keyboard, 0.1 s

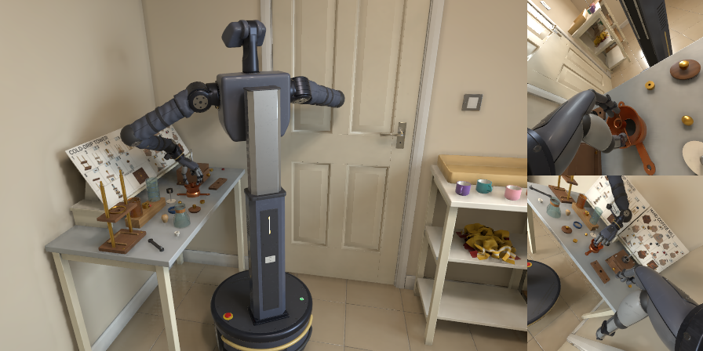R -42 493 1907, 0 100 0, -99 0 -12, 96, tips 15 -12 123, 21 106 124, 4 106 125, -13 107 122, -28 104 102. L -391 708 1750, 0 100 0, -100 0 6, 40, tips 15 -19 124, 23 -74 126, 6 -74 125, -10 -41 66, -21 -40 60. Base. Camera 1541, -1 36 93, 100 3 0

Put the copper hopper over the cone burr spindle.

L> w1 x9 thumb 0 -1 0 middle 0 1 0
